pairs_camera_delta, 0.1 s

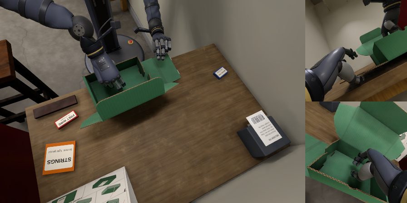R -133 -80 635, 11 32 94, 47 82 -34, 21, tips 15 29 124, 23 65 125, 7 65 125, -10 40 67, -22 39 60. L 27 -185 708, 6 100 2, -15 -1 99, 73, tips 15 -3 124, 24 -91 125, 6 -91 125, -10 -40 66, -21 -39 60. Base. Camera 631, 5 -39 -92

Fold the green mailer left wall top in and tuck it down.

R: position x=+1 y=+8 z=+22 rotation rx=-0.7 ry=+0.3 rz=+0.4 grip=+1 thumb thumb_x=+0 thumb_y=+0 thumb_z=+0 index index_x=+0 index_y=+0 index_z=+0 ring ring_x=+0 ring_y=+0 ring_z=+0 little little_x=+0 little_y=+0 little_z=+0 | L: position x=+0 y=+0 z=+0 grip=+1 thumb thumb_x=+0 thumb_y=+1 thumb_z=+0 index index_x=+0 index_y=+0 index_z=+0 middle middle_x=+0 middle_y=+0 middle_z=+0 ring ring_x=+0 ring_y=+0 ring_z=+0 little little_x=+0 little_y=+0 little_z=+0 | base forward=+0 left=+0 turn_left=+0.0
